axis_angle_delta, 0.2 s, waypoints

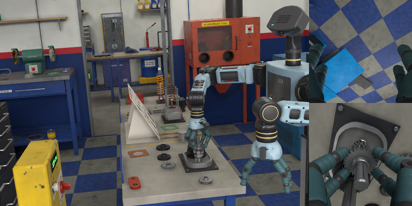R 433 -141 901, 0 0 -100, 97 25 0, 33, tips 19 -24 131, 19 25 131, -19 25 131, -19 -25 131. L 413 491 1001, 0 0 -100, -77 64 0, 110, tips 19 63 131, 19 -63 131, -19 -63 131, -19 63 131. Base. Camera 890 1454 1517, -16 -96 -24, -98 18 -7

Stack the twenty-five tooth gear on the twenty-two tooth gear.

right position: 0.0 0.0 0.1; gripper: 5.8; thumb: 0.0 -1.7 0.0; index: 0.0 1.6 -0.1; middle: 0.0 1.6 0.0; ring: 0.0 -1.7 0.0
left position: 0.0 0.0 0.0; rotation: 0.98 0.18 0.01 0.1; gripper: 11.0; thumb: 0.0 0.1 0.1; index: 0.0 -0.1 0.0; middle: 0.0 0.0 0.0; ring: 0.0 0.1 0.0
base: 0.0 0.0 0.0
